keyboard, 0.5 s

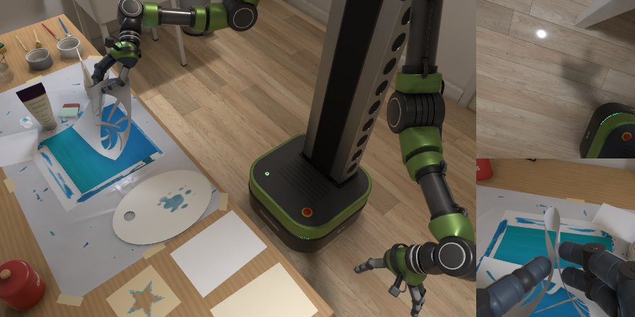R -402 718 870, -58 52 -63, -78 -13 62, 6, tips 0 -12 144, 12 11 146, -12 12 145. L 351 891 332, -6 100 -7, -77 0 64, 126, tips 0 75 145, 12 -74 147, -12 -74 147. Camera 918, 0 77 64, 100 1 0

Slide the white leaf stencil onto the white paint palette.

R> a14 r58 s32 i2 l2 thumb 0 -1 0 index 0 1 1
